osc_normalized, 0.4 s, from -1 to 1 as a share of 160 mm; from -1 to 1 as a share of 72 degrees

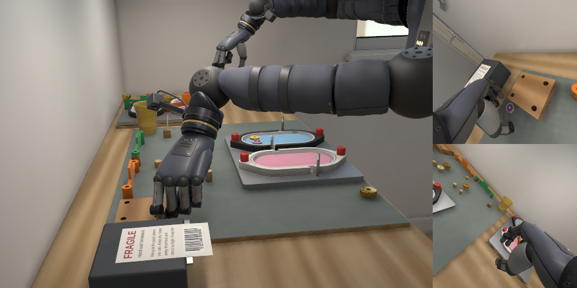R 519 -371 146, 0 0 -100, 97 26 0, 34, tips 15 22 124, 24 71 126, 6 71 125, -10 40 66, -22 39 60. L 698 286 31, 2 4 -100, -50 -86 -4, 18, tips 16 -24 107, 17 -71 107, 6 -44 74, -10 -40 66, -22 -39 60. Base. Camera 682 869 360, -8 -94 -33, -99 10 -3

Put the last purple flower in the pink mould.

[0.000, 0.000, 0.000, 0.000, 0.000, 0.000, 0.30, 0.000, 0.000, 0.000, 0.000, 0.000, 0.000, 0.000, 0.000, 0.000, 0.000, 0.000, 0.000, 0.000, 0.000, 0.000, 0.000, 0.002, -0.097, 0.000, 0.000, 0.000, 0.62, 0.000, 0.000, 0.000, 0.000, 0.000, 0.000, 0.000, 0.000, 0.000, 0.000, 0.000, 0.000, 0.000, 0.000, 0.000, 0.000, 0.000, 0.000]
